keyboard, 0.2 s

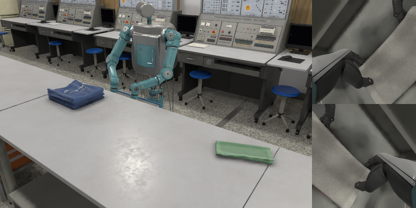R -348 996 2099, 24 90 37, -49 44 -75, 41, tips 15 18 125, 21 73 126, 3 75 126. L -184 996 1972, 30 90 32, 61 -44 66, 43, tips 15 -17 125, 21 -75 126, 5 -75 126. Base. Camera 1598, 0 42 91, 100 0 0

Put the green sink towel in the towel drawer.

R> a2 r3 s3 z13 thumb 0 3 1 index 1 1 1 middle 0 3 1 L> a2 r4 s2 z12 thumb 1 -2 0 index 1 -2 1 middle 0 -2 0
